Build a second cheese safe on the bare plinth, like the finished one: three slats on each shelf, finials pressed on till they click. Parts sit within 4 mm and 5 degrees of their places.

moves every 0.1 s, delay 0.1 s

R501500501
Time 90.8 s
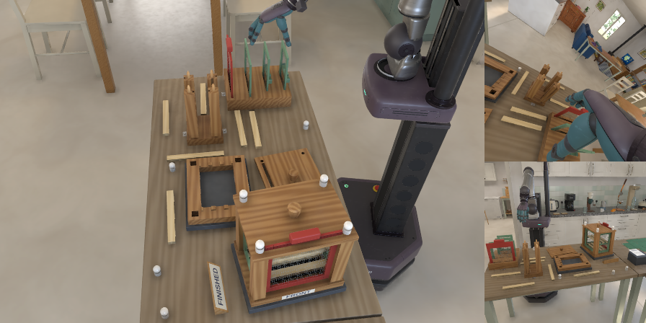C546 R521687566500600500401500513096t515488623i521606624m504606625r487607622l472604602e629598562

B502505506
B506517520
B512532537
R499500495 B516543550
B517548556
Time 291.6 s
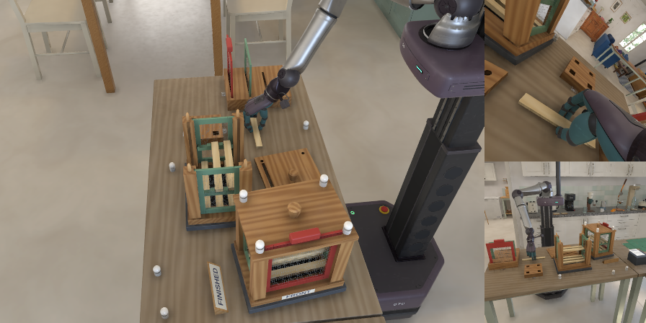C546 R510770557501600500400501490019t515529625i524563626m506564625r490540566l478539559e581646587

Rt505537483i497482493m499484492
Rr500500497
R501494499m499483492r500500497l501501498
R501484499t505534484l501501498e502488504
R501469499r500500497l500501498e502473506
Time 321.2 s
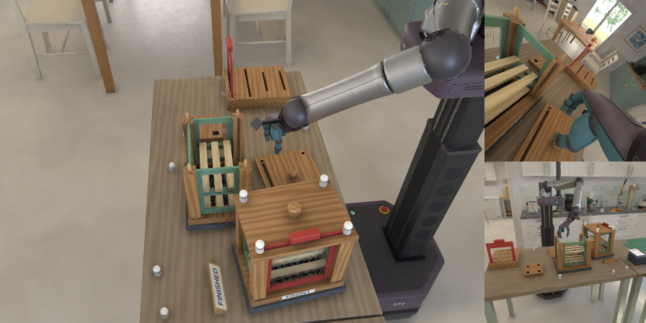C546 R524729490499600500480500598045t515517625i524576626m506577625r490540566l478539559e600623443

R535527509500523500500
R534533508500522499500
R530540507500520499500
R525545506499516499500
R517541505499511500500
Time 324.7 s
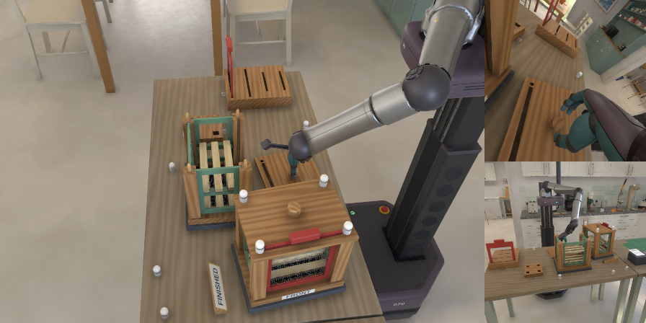C546 R539753493500600500516500599045t515517625i524576626m506577625r490540566l478539559e598640444

R501504501
R500507500
R501506500
R501504501
hold
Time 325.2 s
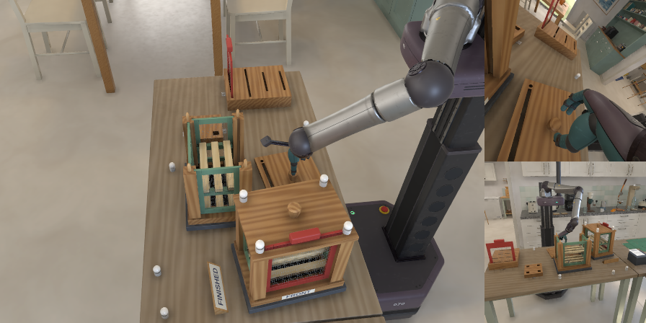C546 R539754492500600500516500599045t515517625i524576626m506577625r490540566l478539559e598641444

hold
hold
R501509502
R501519502501500501500
R501526502
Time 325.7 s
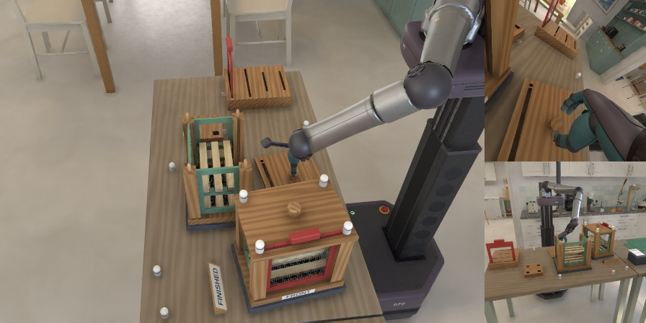C546 R539757493500600500517500599045t515517625i524576626m506577625r490540566l478539559e597644445

R501525502
R501519502
R501513501
R501507501
R501504500
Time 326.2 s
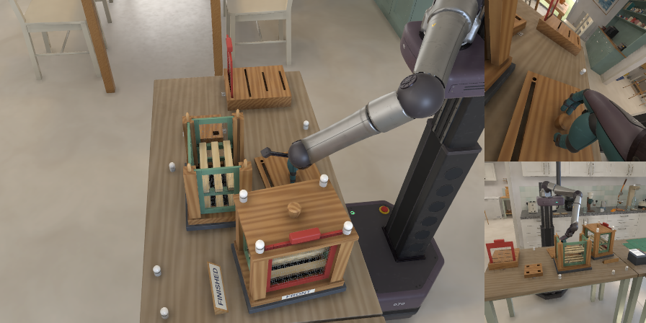C546 R539766493500600501516499599045t515517625i524576626m506577625r490540566l478539559e597651447

R501501501
hold
hold
Rt500506500i500494500m500495500
hold
Ri500494500m500495500
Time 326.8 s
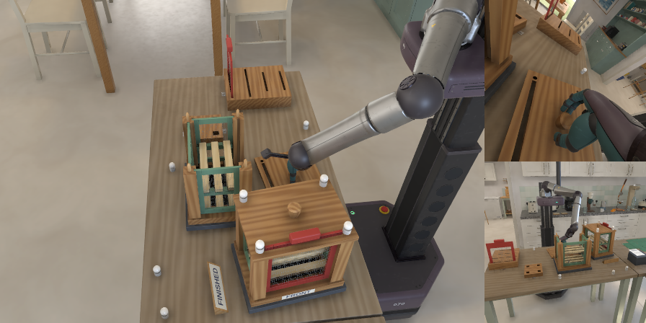C546 R539766493499600501516499599037t515521625i524572626m506573625r490540566l478539559e596651447

Rt500505500i500494500m500495500
Rt500504500i500494500m500495500
Rt500505500i500494500m500495500
Rt500505500i500494500m500495500
Rt500501500i500498500m500499500
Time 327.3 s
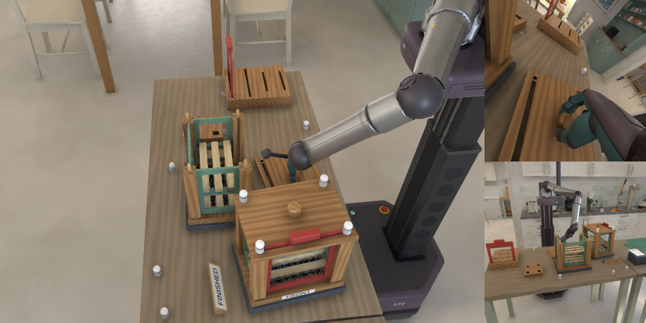C546 R539766493499600501516499599026t515525625i524565626m506567626r490540566l478539559e596651447

Rt501510497i499495498m500496498r500501499l501500499
Rt502518494i498491496m500492496r500500497l501500497
Rt502524492i498488496m499489495
R501497501t502522493r500500497
R501494501t502522493r500500497l500500498
R501489501l500500498
R500483501i498488496r500500497l500501498
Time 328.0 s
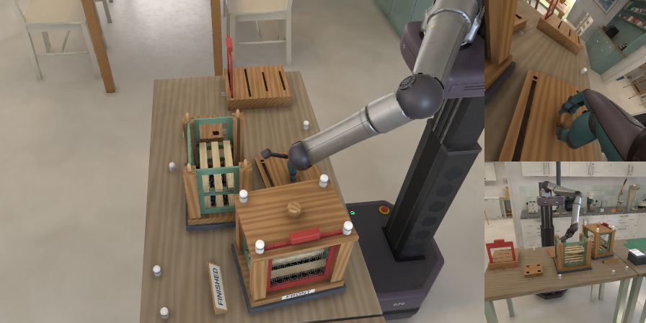C546 R539766493500600501516499599022t515528624i524564625m505566625r491540562l479540556e597650446

R500474501
R500464501r499500497l500501498
R501454501e507467491
R501447501e510462491
R501444501r500501499l500501498e510460492
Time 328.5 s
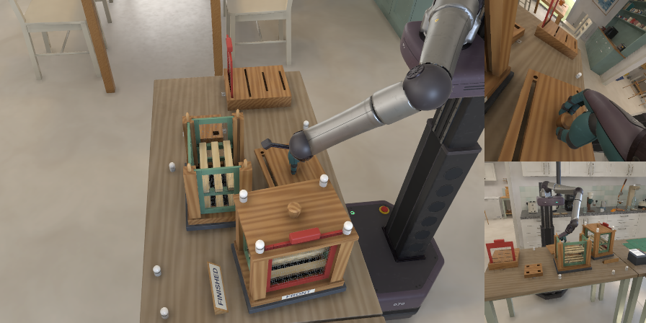C546 R539752493499600501516500599022t515528624i524564625m505566625r490540558l478541553e599638443

R501443501e509459495
R501444502e511461496
R501443501r500501499
R501439501
R501434501
